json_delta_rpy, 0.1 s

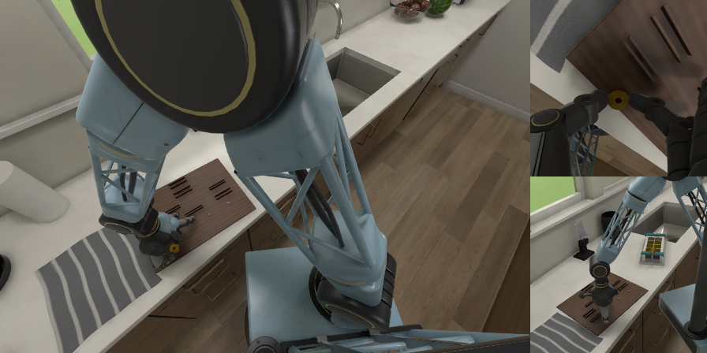R 241 468 965, 0 0 -100, 97 -23 0, 24, tips 0 -25 175, 30 108 170, 0 23 177, -30 105 173. Camera 10 197 1675, 55 -6 -83, -11 -99 0

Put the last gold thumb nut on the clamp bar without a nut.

{"arm": {"position": {"x": 12.7, "y": -11.9, "z": 18.9}, "rotation": {"roll": 0.0, "pitch": 0.0, "yaw": 4.4}, "grip": 0.06}}
